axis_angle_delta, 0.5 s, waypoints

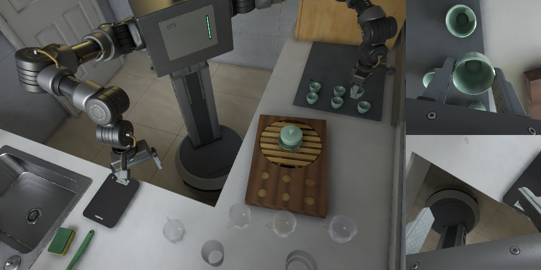R 549 -343 297, 0 0 -100, 0 -100 0, 110. L 463 584 134, 0 0 -100, 42 -91 0, 47. Base. Camera 1067 -204 1010, -62 10 -78, 35 92 -16

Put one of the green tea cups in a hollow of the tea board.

right position: 0.0 0.0 0.0
left position: 5.6 -20.2 1.1; rotation: -0.79 0.61 0.12 0.4; gripper: 4.5
